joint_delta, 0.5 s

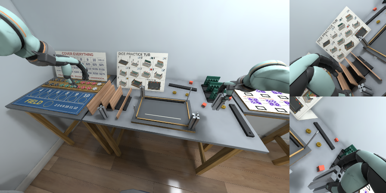R joints 95 78 -81 101 92 -68 70, 593 -282 180, 0 0 -100, 100 2 0, 22, tips 13 22 104, 20 57 105, 5 57 105. L joints 100 109 -61 125 123 -90 71, 427 328 323, 0 0 -100, -100 1 0, 40, tips 13 -13 104, 20 -66 105, 5 -65 105. Torso joints 210. Base. Camera 168 18 519, 72 17 -67, 20 -98 -3

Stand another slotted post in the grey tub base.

R590347495327568427498485t502518495i499491497m500492497 L500501500501501500500500t500500500i500500500m500500500 B500500500
